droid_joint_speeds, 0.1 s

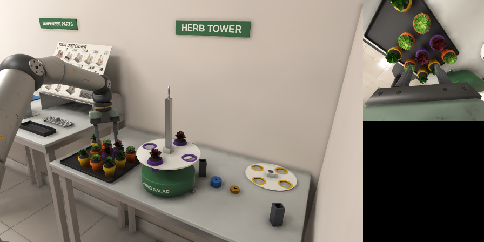R joints -39 56 -29 61 18 78 142, 620 245 117, -12 -16 -98, 79 -62 0, 59. Torso joints 437. Base. Camera -58 -470 560, 82 45 -35, 49 -87 2

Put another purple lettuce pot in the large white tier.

[0.00, 0.07, 0.00, -0.07, -0.01, 0.01, 0.03, 0.47, 0.000, 0.000, 0.000, 0.00]
